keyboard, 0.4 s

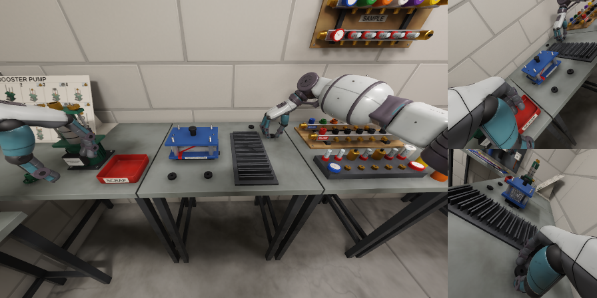R 240 389 631, -1 100 0, -100 -1 5, 22, tips 22 35 153, 34 78 155, 9 78 154. L -354 233 257, 0 100 1, -27 1 -96, 60, tips 21 -18 153, 30 -98 154, 5 -98 154. Base. Head -1 37. Camera 1231, 0 61 79, 100 0 0

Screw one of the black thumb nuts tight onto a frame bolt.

R> a36 r38 s10 q1 x16 index -1 0 0 middle -1 -1 0
